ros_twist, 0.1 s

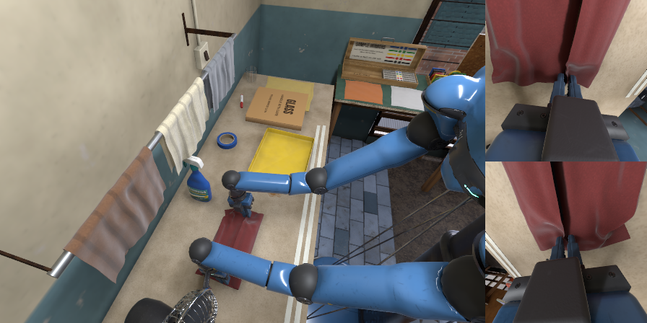R 587 -105 859, -27 1 -96, 96 -3 -27, 11. L 598 179 860, -28 1 -96, -96 4 28, 11. Base. Camera 449 448 1845, 18 -64 -75, -97 -26 -1

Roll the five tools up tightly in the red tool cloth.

right_twist: {linear: {x: 0.006, y: -0.001, z: 0.041}, angular: {x: -0.01, y: -0.09, z: 0.00}}
right_gripper: {position: 0.011}
left_twist: {linear: {x: 0.008, y: -0.001, z: 0.037}, angular: {x: 0.00, y: -0.07, z: -0.01}}
left_gripper: {position: 0.011}
cmd_vel: {linear: {x: 0.000, y: 0.000}, angular: {z: 0.00}}
